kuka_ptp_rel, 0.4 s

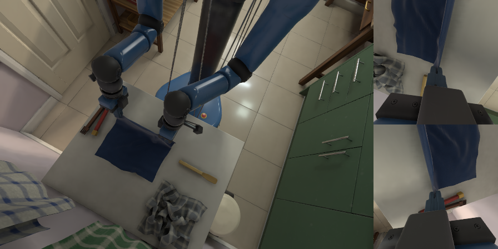R joints -8 2 114 -2 -101 -82, 485 -165 868, 26 0 -97, 97 0 26, 2. L joints -24 6 108 -6 -100 -68, 486 61 868, 26 0 -96, -96 0 -26, 2. Torso joints 678. Base. Camera 605 140 1521, -30 -6 -95, -45 89 8

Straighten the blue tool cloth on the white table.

R: PTP_REL {A1 -0.25, A2 -3.08, A3 -3.06, A4 1.11, A5 -1.83, A6 0.66}
R: GRIP(4.9)
L: PTP_REL {A1 -0.69, A2 -2.86, A3 -2.97, A4 3.02, A5 -1.69, A6 1.69}
L: GRIP(4.0)
